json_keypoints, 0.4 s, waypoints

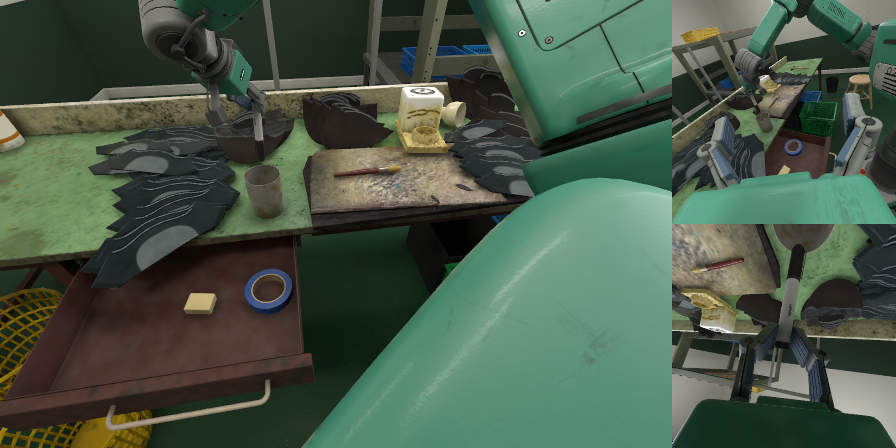R 622 -362 387, 30 -59 -75, 90 44 1, 17. L 501 113 546, -19 -98 -7, -98 19 0, 116. Base. Camera 101 -59 623, 49 -51 -70, -72 -70 0
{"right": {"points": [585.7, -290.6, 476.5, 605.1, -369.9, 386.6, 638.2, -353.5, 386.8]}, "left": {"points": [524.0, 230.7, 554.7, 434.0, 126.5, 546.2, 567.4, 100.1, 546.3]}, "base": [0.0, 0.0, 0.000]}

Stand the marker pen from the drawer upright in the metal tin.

{"right": {"points": [587.0, -290.9, 402.4, 612.5, -366.2, 312.0, 630.8, -357.3, 312.0]}, "left": {"points": [524.1, 230.6, 554.6, 434.2, 126.4, 546.0, 567.6, 100.0, 546.2]}, "base": [0.0, -0.1, 0.000]}
